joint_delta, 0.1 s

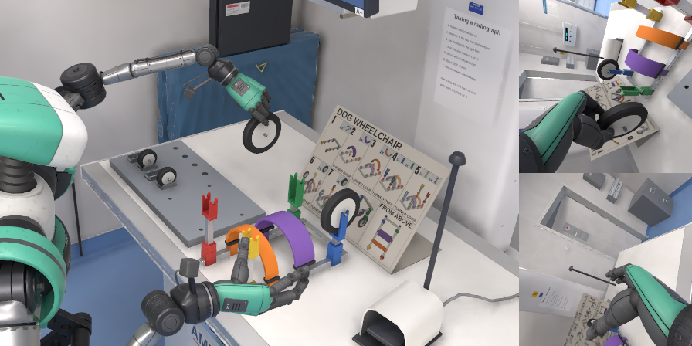R joints 11 47 22 137 -128 48 -64, 510 -249 344, 59 80 11, 80 -56 -21, 96, tips 15 -12 123, 21 106 124, 4 106 125, -13 107 122, -28 104 102. L joints 128 71 -103 83 112 -56 -70, 619 396 280, 56 24 -79, -40 92 0, 6, tips 15 -33 124, 15 -62 125, 7 -45 63, -10 -42 56, -22 -42 51. Torso joints 217. Base. Camera 276 -1116 1066, 19 83 -52, 98 -19 5

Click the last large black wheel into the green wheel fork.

R499500502501502500499500 L479415509447492524531494t502483494i502518494m500500500r500500501l500500500 B500500500
